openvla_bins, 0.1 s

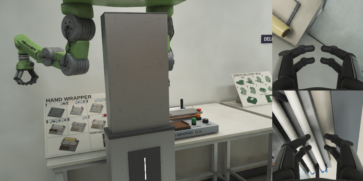R 124 94 1564, 5 99 15, -2 -15 99, 37, tips 18 -26 146, 18 26 146, -18 26 147, -18 -26 147. L -651 -31 1351, 4 99 15, -61 15 -78, 14, tips 18 15 131, 18 -15 131, -18 -15 130, -18 15 131. Base. Camera 462, -4 -99 -15

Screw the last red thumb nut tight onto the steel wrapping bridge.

111 128 137 127 116 126 74 128 128 128 128 128 128 128 128 128 128 128 128 128 128 128 128 128 128 28 128 128 128 128 128 128 128 128 128 128 128 128 128 128 128
